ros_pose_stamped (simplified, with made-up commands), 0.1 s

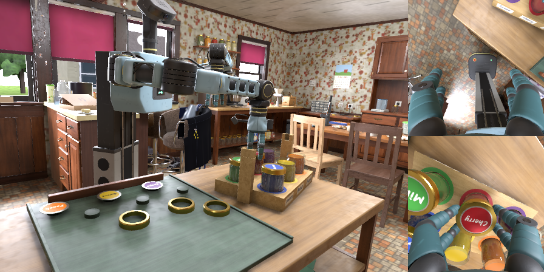R 525 -131 109, 0 0 -100, -10 99 0, 52, tips 19 -34 130, 19 35 131, -19 36 131, -19 -35 131. L 317 103 259, 0 0 -100, 0 -100 0, 112, tips 19 66 131, 19 -66 131, -19 -66 131, -19 66 131. Base. Camera 587 -1066 340, -25 95 -19, 96 27 5
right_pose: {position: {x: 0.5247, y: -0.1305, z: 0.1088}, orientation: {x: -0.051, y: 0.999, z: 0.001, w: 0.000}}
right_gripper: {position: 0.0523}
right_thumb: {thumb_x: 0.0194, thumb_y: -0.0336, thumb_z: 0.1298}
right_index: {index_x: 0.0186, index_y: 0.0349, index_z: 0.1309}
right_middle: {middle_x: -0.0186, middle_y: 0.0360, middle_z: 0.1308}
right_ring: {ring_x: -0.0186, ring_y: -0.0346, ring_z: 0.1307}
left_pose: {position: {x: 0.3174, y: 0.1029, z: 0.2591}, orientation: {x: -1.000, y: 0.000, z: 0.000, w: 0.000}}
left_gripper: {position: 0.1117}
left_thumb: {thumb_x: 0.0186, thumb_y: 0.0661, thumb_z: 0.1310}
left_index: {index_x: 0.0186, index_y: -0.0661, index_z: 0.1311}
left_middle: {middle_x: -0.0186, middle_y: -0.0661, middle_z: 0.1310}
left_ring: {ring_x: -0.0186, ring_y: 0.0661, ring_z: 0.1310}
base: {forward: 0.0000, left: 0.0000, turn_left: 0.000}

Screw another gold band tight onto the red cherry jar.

right_pose: {position: {x: 0.5255, y: -0.1304, z: 0.0964}, orientation: {x: 0.106, y: 0.994, z: -0.003, w: 0.001}}
right_gripper: {position: 0.0373}
right_thumb: {thumb_x: 0.0183, thumb_y: -0.0006, thumb_z: 0.1181}
right_index: {index_x: 0.0186, index_y: -0.0147, index_z: 0.1073}
right_middle: {middle_x: -0.0186, middle_y: -0.0146, middle_z: 0.1070}
right_ring: {ring_x: -0.0186, ring_y: 0.0146, ring_z: 0.1074}
left_pose: {position: {x: 0.3194, y: 0.1029, z: 0.2586}, orientation: {x: -1.000, y: 0.000, z: 0.001, w: 0.001}}
base: {forward: 0.0001, left: 0.0000, turn_left: 0.000}
